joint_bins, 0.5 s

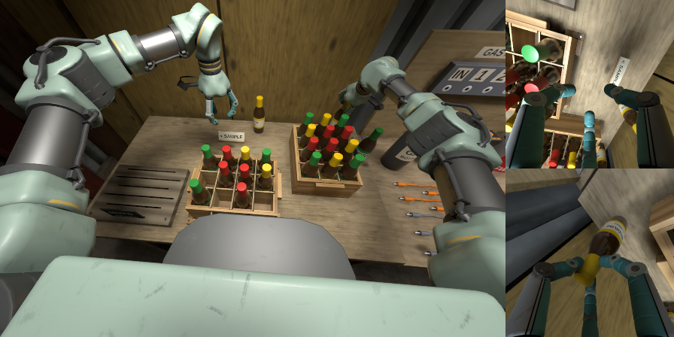R joints 80 29 -76 43 81 -69 -73, 786 -362 176, 56 -11 -82, -24 93 -28, 25, tips 0 -19 146, 20 12 147, -16 11 146. L joints 96 27 -90 79 -124 116 58, 580 155 249, 0 0 -100, 71 70 0, 50, tips 0 33 147, 28 -16 146, -28 -17 146. Torso joints 383. Base. Camera 101 4 627, 57 4 -82, 7 -100 0

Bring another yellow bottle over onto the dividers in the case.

167 137 126 150 180 49 158 18 128 131 125 123 125 122 132 125 123 128 128 128 128 128 128 128 90 128 128 128 128 128 128 128 128 128 128 128 128 128
